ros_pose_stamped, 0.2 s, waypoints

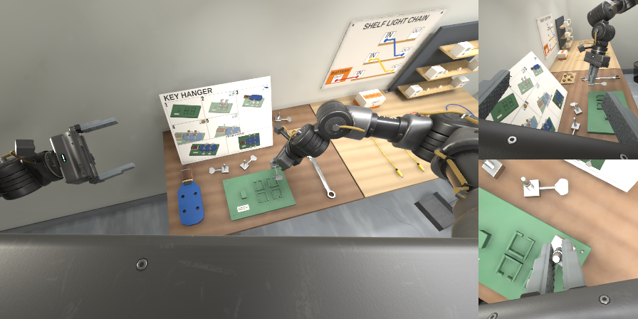R 470 -131 117, 21 30 -93, 82 -57 0, 10. L 379 295 356, 47 -88 -7, -83 -41 -39, 110. Base. Camera 117 1 743, 50 0 -87, 1 -100 0
right_pose: {position: {x: 0.4702, y: -0.1314, z: 0.1169}, orientation: {x: -0.869, y: -0.457, z: -0.168, w: 0.086}}
right_gripper: {position: 0.0103}
left_pose: {position: {x: 0.3791, y: 0.2953, z: 0.3556}, orientation: {x: 0.539, y: -0.495, z: 0.643, w: 0.228}}
left_gripper: {position: 0.1100}
base: {forward: 0.0000, left: 0.0000, turn_left: 0.000}

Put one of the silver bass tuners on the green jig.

right_pose: {position: {x: 0.4172, y: -0.1089, z: 0.1168}, orientation: {x: -0.872, y: -0.452, z: -0.165, w: 0.086}}
right_gripper: {position: 0.0000}
left_pose: {position: {x: 0.3788, y: 0.2951, z: 0.3557}, orientation: {x: 0.539, y: -0.495, z: 0.643, w: 0.228}}
